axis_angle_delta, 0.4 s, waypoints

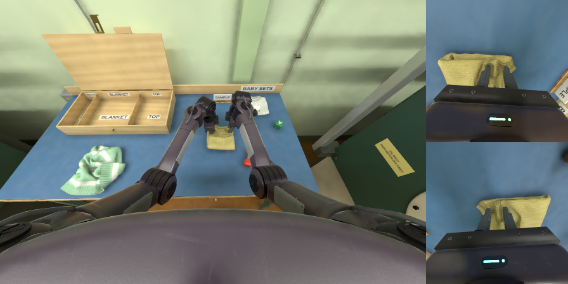R 614 -95 37, 0 14 -99, -100 -1 0, 26. L 610 8 37, 17 -10 -98, 99 2 17, 29. Base. Head 0 57. Camera 127 0 665, 54 0 -84, 0 -100 0

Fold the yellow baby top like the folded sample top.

right position: 1.7 0.1 0.3; rotation: 1.00 0.00 0.06 0.5
left position: 1.7 0.0 0.2; rotation: -0.71 -0.69 0.16 0.4
base: 0.0 0.0 0.0
